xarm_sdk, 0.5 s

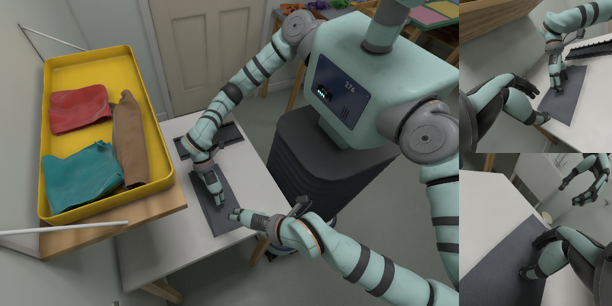R 467 14 15, -2 0 -100, -1 100 0, 49, tips 13 8 104, 18 70 105, 3 70 105. L 435 154 112, -4 -35 -94, -81 56 -17, 40, tips 13 -13 104, 18 -65 105, 3 -66 105. Base. Camera 583 335 709, -26 -53 -80, -91 41 3
right.set_servo_cartesian([467.2, 13.8, 14.9, -180.0, -1.2, -179.2])
right.set_gripper_position(516)
right.move_thumb(12.6, 8.5, 104.4)
right.move_index(17.9, 69.9, 105.5)
right.move_middle(3.4, 70.0, 105.1)
left.set_servo_cartesian([435.1, 153.7, 112.0, -169.4, -17.6, -128.0])
left.set_gripper_position(422)
left.move_thumb(12.6, -13.0, 104.2)
left.move_index(17.6, -65.4, 105.5)
left.move_middle(3.4, -65.9, 105.5)
base.move(0.0, 0.0, 0.0)

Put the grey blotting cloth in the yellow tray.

right.set_servo_cartesian([467.0, 14.3, 10.6, -180.0, -1.2, -179.2])
right.set_gripper_position(448)
right.move_thumb(12.6, 14.3, 104.4)
right.move_index(17.9, 64.8, 105.4)
right.move_middle(3.4, 64.7, 104.8)
left.set_gripper_position(426)
left.move_thumb(12.7, -12.8, 104.2)
left.move_index(17.5, -65.3, 104.7)
left.move_middle(3.4, -66.2, 105.4)
base.move(-0.2, 0.0, 0.0)
